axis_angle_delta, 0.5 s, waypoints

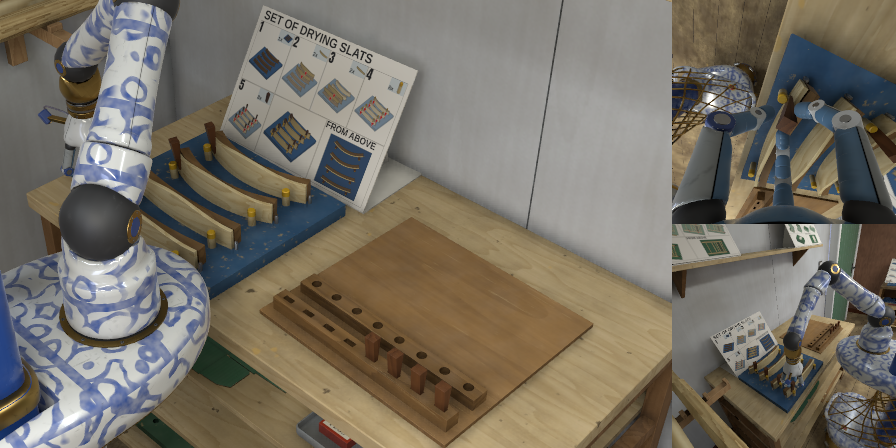R 308 400 118, 3 1 -100, 99 -14 2, 28, tips 0 -20 145, 21 10 145, -21 10 146. Base. Camera -571 -1032 1240, 59 54 -60, 69 -73 2

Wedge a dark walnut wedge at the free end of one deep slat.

position: -0.1 -0.3 1.6; gripper: 3.4; thumb: 0.0 -0.4 0.1; index: 0.1 0.2 0.1; middle: -0.1 0.3 0.1
base: 0.0 0.0 0.0
